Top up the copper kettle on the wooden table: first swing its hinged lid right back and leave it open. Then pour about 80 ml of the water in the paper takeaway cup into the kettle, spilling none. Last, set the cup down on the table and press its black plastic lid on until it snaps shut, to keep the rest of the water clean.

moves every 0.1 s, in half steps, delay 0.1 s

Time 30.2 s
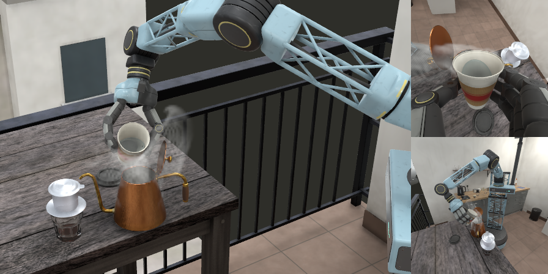C529 R457724638490576436402480492062t500452676i530539678m500537678r470535678e527622598

hold
hold
hold
hold
hold
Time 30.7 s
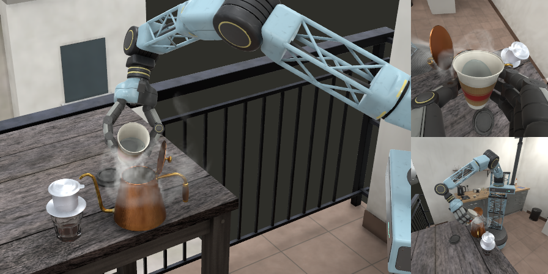C529 R457724638490576436402480492062t500452676i530539678m500537678r470535678e527622598

R498500500511500506500
R496502501525500511500
R499498496531500512500
R501494494531500512500
R503494496529500510500
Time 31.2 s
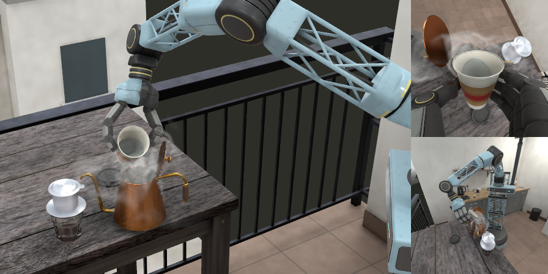C529 R456724638483586452404474488062t500452676i530539678m500537678r470534678e528612588

R505494497527498510500e511460437
R503494494525498509500
R501492492525500509500
R503488494525502509500
R503482494523500509500
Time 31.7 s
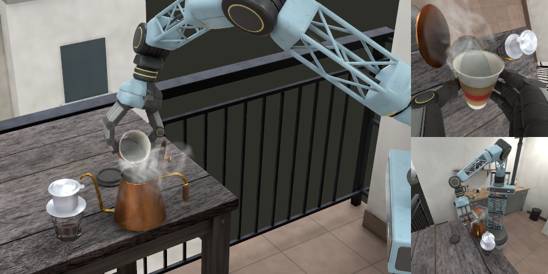C529 R457723637475593472407470481062t500452676i530539678m500537678r470534678e532602573

R503484494521500507500
R501486494517500506500
R501492496512500504500
R500498500502500500500
R499510504485500492500
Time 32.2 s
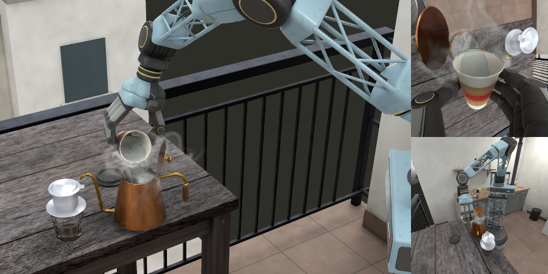C529 R457720637471594484408468477062t500452676i530539678m500537678r470534678e535597566

R497520510471500488500e472548557
R496520512464500485500
R499512508462500485500
R501504506462500485500
R501504506462500485500
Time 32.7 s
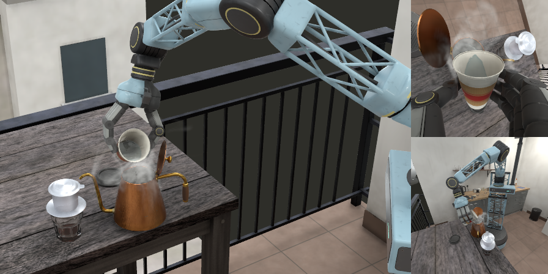C529 R457724638483588457404474486062t500452676i530539678m500537678r470534678e529610584

R499502504461500487500
R500500500461500487500
R502496498465500487500
R502494498469500488500e495554554
R502494498481500493500
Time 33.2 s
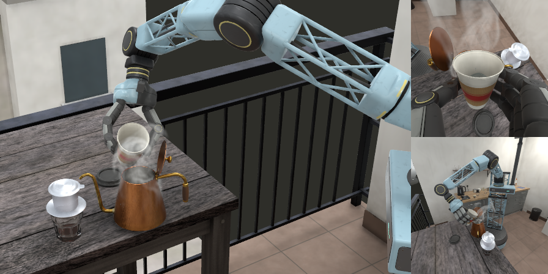C529 R457723637492572431402483493062t500452676i530539678m500537678r470534678e527625602

hold
hold
hold
hold
hold
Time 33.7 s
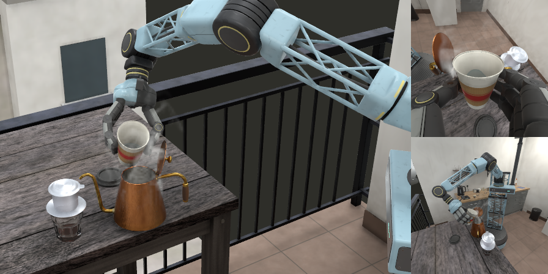C529 R457723637493570429402483493062t500452676i530539678m500537678r470534678e527626603

R500498500
hold
hold
hold
R500500502500502500500
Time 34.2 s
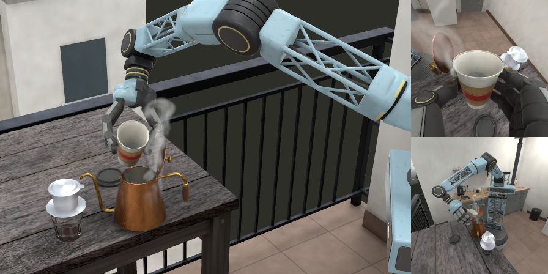C529 R457723637493570429402483493062t500452676i530539678m500537678r470534678e527626603

R498500512498506502500
R494500525494512501500
R492500541490520503500
R488500555488526502500
R485500563485532504500
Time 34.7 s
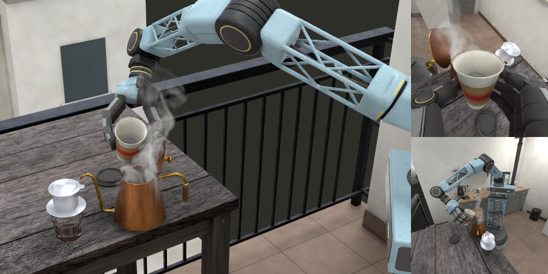C529 R455723645482565426402482508062t500452676i530539678m500537678r470534678e529629611

R485504567483534504500e519526555
R485506569483536504500e519526553
R483508568483536504500e521524551
R485510567483536504500e521524549
R485512565483536504500
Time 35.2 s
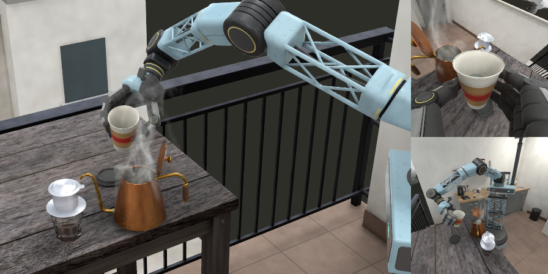C529 R450725663458554427410483540062t500452676i530539678m500537678r470534678e535636625

R483514564483536506500
R483516564485536506500
R485520567485538504500
R483522568483538504500
R481528568483536504500e516534532
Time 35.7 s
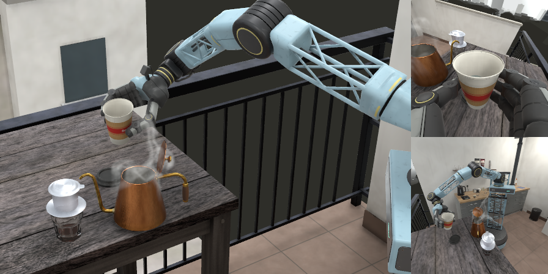C529 R445729680434541438428488569062t500452676i530539678m500537678r470534678e541642636

R480534572483536504500e514542532
R477542578483538504500e516548532
R477550582485536504500
R480560574487532504500
R484566560489528505500
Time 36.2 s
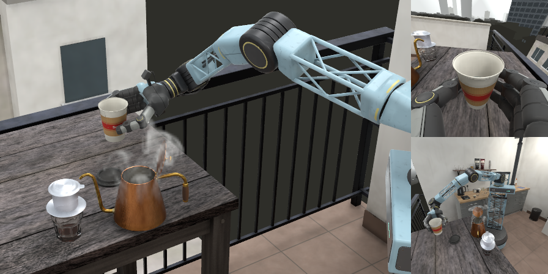C529 R440741701416531455452498588062t500452676i530539678m500537678r470534678e545658646

R491564535494518503500
R496558514
R498544502500504500500
R498528498
hold
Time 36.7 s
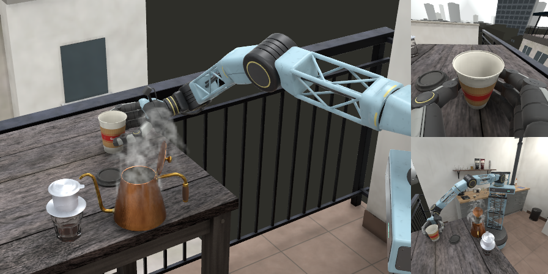C529 R438754706412529461460500592062t500452676i530539678m500537678r470534678e548670649

R500502498
hold
hold
Rt500509499
Rt500501502i500507502m500503502r500505501
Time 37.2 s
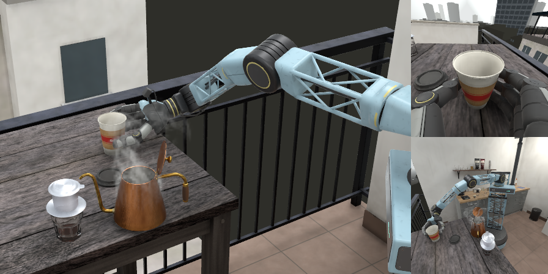C529 R438754706412529462460500592062t500452676i530539678m500537678r470534677e547670649

Rt500484505i500539502m500519504r500538504
Rt500465503i500561495m500541503r500572492
R500500500t500461500i500571480m500545499r500572484
Rt500471497i500550477m500531497r500548481
Rt500483496m500518496r500521487
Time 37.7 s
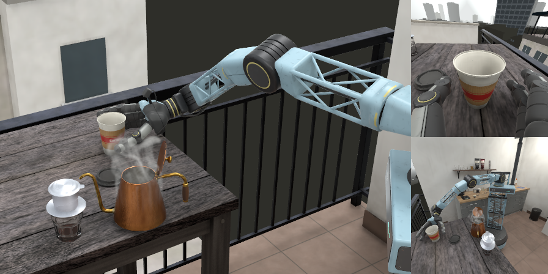C529 R438754706412529462460500592143t500416679i530613666m500583681r470610668e548670649

Rt500493497i500512491r500513491
Rt500494497r500509493
R500496500t500498498m500499499r500507494
R500478500501502496500t500503499m500495499r500502498e491472491
R500456498499506492500t500507500m500492500e479440473
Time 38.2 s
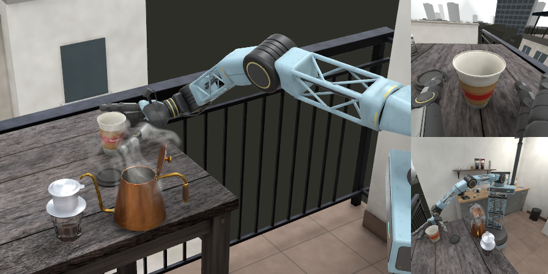C529 R438753706412530462460501592152t500410676i530625657m500587679r470620661e547668648

R499428496500512488500t500510500m500491500e471404458
R501410496500516484500t500511500m500490500e473384450
R501402492501518480500t500509499m500490499e472374436
R502408484501520478500t500507499m500490499e474376422
R502426470501522476500t500506500m500490500e481380419
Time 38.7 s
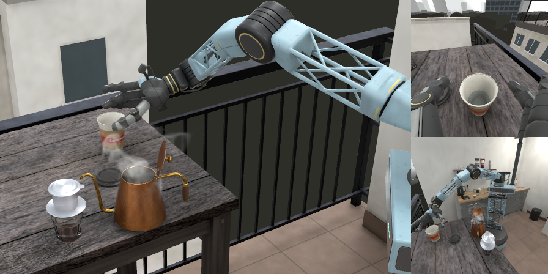C529 R439732704413542475475506597125t500424676i530625657m500572678r470621660e540639634

R505448460500524474500t500506500m500495500e491386418
R509472453500526472500t500507500m500495500e490402414
R509486447500526470500t500508500m500495500
R510496443500526470500t500498500i500499501
R510500443500526470500t500497500i500499500m500499500
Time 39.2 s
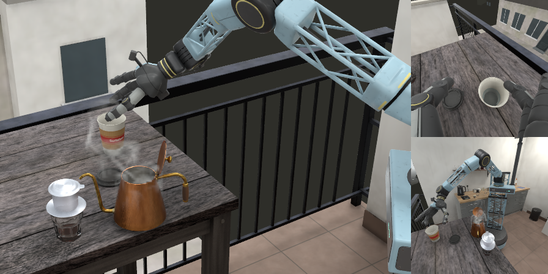C529 R441724692422562494501510599108t500432676i530625657m500563678r470622660e536615612

R510502443500526470500t500499500i500499500m500499500
R508502443500526470500t500505500i500501499
R508508441500528470500t500503500m500498500
R510516441500528470500t500506500i500498502m500492500r500502498e477490402
R508532439500526472500t500502500i500500501m500500501r500503497e469508401
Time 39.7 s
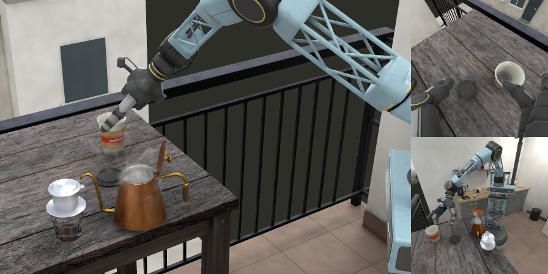C529 R444726678440580510528508596105t500432676i530625657m500561678r470622660e533605588

R508550439502526472500t500503500m500502500r500504496e463528404
R508570443502522474500e461544416
R509584449501518478500
R507576461500514484500r500503497
R504556472499510490500
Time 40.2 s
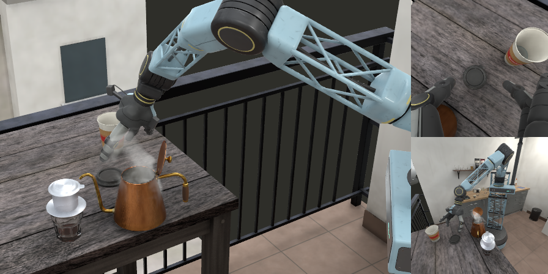C529 R447743664460590519546501589104t500435676i530624658m500562678r470621660e524615569

R502530484501506494500
R501512494r500503497
hold
R502500500r500503497
Rm500499500r500505495
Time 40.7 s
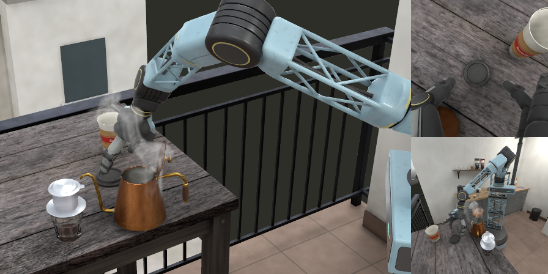C529 R447747663463591521548500588104t500435676i530624658m500563678r470619662e522618567

R494510501t500504500m500496500r500506495
R483524504t500503500r500505495
R477540505t500500499m500499500r500505495
R475546507t500502500m500499500e480546511
R481544507m500495500r500504497e482544512
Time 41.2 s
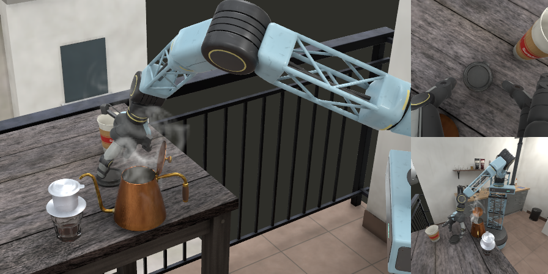C529 R443754663463591520548500588100t500437676i530624658m500560678r470619662e519625569

R485534506t500499500m500499500r500505495e488532513
R491520505t500501500m500501500e495516509
Rt500501500m500502500e497508506
R500500500
hold
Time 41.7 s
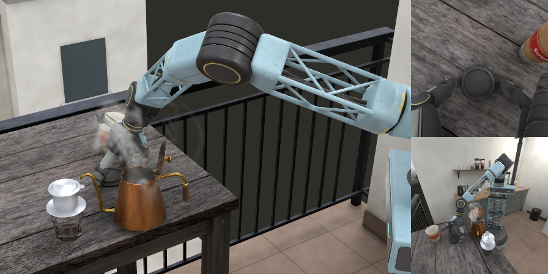C529 R441759665463591521548500588098t500438676i530624658m500559678r470624657e517630570

hold
R500504500
R498508500
R498510502
R500510502
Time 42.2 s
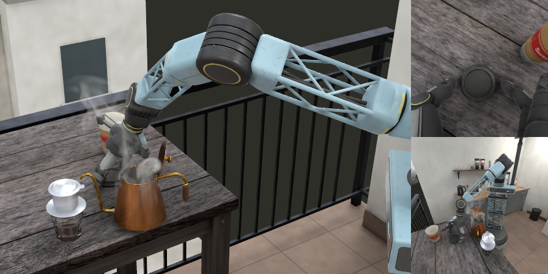C529 R441761665463591521548500588097t500438676i530624658m500559678r470624657e517631571

R502512500
R500500500
hold
R500500500
hold
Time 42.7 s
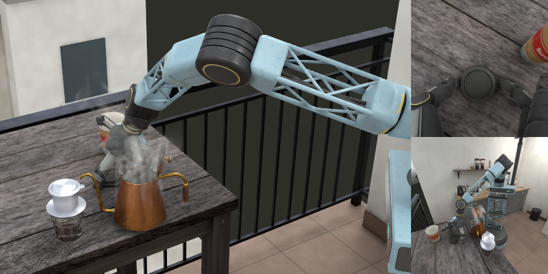C529 R441761665463590521548500588097t500438676i530624658m500559678r470624657e517631571

hold
hold
R500496500t500501500m500499500
R500492500t500505500m500495500
Rt500508500m500492500
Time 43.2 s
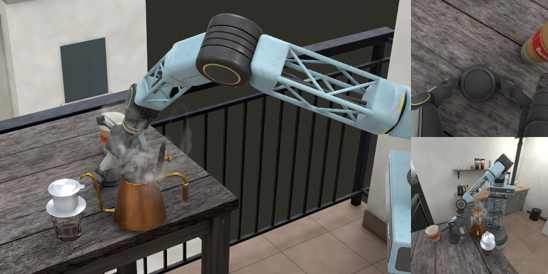C529 R441760665463591521548500588095t500439676i530624658m500558678r470624657e517630571

Rt500511500m500489500
Rt500509500m500489500
Rt500507500m500488500
Rt500507500m500495500
Rt500504500m500495500
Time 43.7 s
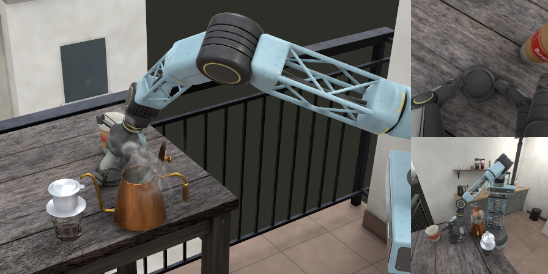C529 R441760665463591521548500588072t500449676i530624658m500545678r470624657e517630571

Rt500502500m500497500r500499501
Rt500504499i500498502m500491499r500497503
Rt500507499i500493506m500486498r500494505
Ri500490508m500487498r500492506
Rt500509499i500491507m500486498r500492506
